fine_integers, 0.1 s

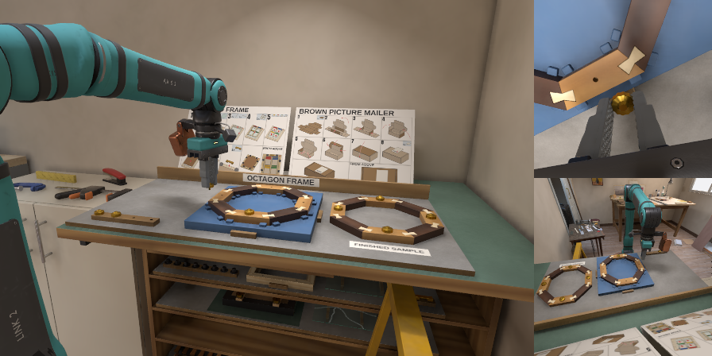R 562 51 95, -1 1 -100, -100 5 1, 22. Base. Camera -138 -461 338, 87 42 -26, 44 -90 1
56233,5137,9466,-21584,22793,171,2185,0,0,0

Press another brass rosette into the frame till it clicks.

58754,3115,8332,-21604,22796,39,0,-15,15,-1
